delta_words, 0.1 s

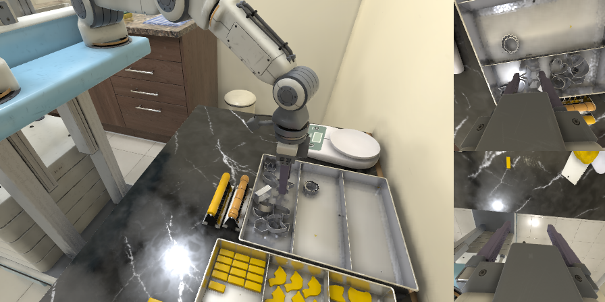R -299 230 88, 0 100 0, -29 0 -96, 80. L 145 431 389, 8 100 -3, -35 0 -94, 41. Camera 473, 0 65 76, 100 -1 0

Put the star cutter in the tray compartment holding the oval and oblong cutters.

L left 1 down 22 near 1 tipaway 0 close 4
